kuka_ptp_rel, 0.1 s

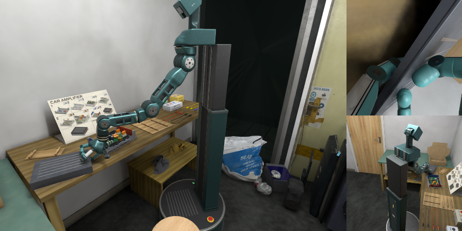R joints -17 37 54 0 -79 0, 687 183 859, 75 23 -62, 59 18 79, 10, tips 0 0 152, 17 10 113, -17 10 113. Torso joints 703. Base. Camera 389 1072 1422, -20 -91 -35, -98 22 0

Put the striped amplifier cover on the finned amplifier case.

PTP_REL {A1 -0.13, A2 -0.37, A3 0.65, A4 -0.50, A5 0.21, A6 0.13}
GRIP(10.0)
